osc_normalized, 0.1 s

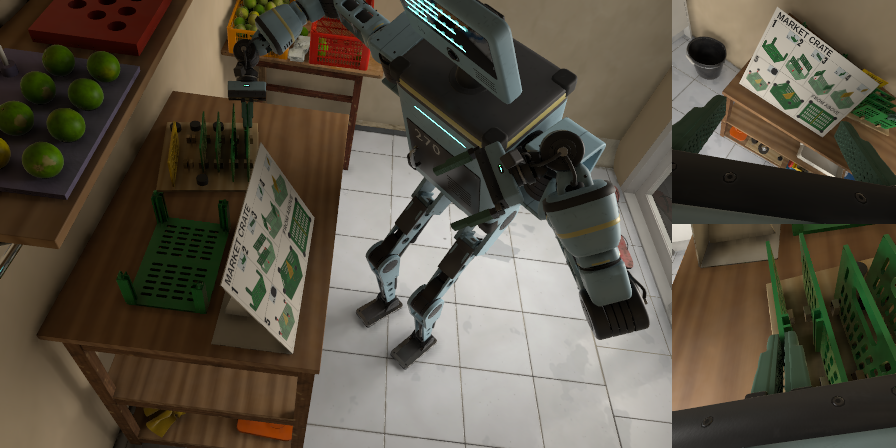R 378 -506 110, 41 66 -63, 85 -53 0, 4. L 366 209 443, 66 -45 -61, -42 -89 20, 110. Base. Camera 992 560 1145, -45 -46 -77, -79 61 10

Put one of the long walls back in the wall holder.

[0.002, 0.000, 0.113, 0.000, 0.000, 0.000, 1.00, 0.000, 0.000, 0.000, 0.000, 0.000, 0.000, -1.00, 0.000, 0.000, 0.000]
